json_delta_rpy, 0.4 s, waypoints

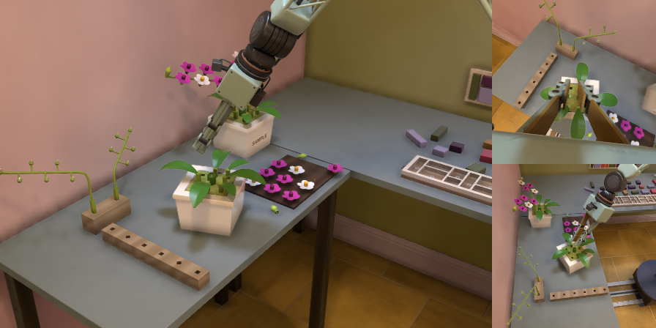R 932 66 249, 47 19 -86, 36 -93 -1, 22. Camera 65 1077 921, 51 -71 -49, -81 -59 1

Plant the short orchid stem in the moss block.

{"arm": {"position": {"x": 127.3, "y": 78.9, "z": -55.4}, "rotation": {"roll": -0.7, "pitch": 5.6, "yaw": -10.3}}}
